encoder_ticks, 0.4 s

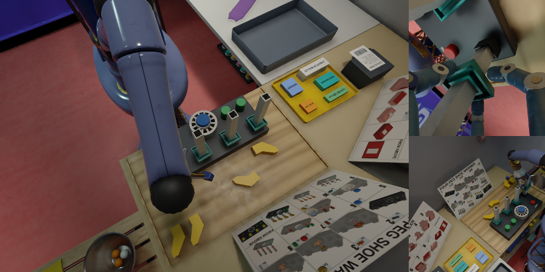R joints -16 40 -28 87 12 85 47, 467 -30 158, -45 -2 -89, 43 -88 -20, 49, tips 0 -36 146, 20 11 143, -32 20 146. Torso joints 520. Base. Camera 660 16 726, -37 14 -92, 48 88 -6
1865,2498,1727,3034,2183,3011,2580,49,0,-36,146,20,11,143,-32,20,146,520,0,0,2048

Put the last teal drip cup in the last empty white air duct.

1881,2572,1746,3029,2200,2973,2575,33,0,-27,144,20,12,143,-23,8,143,520,0,0,2048
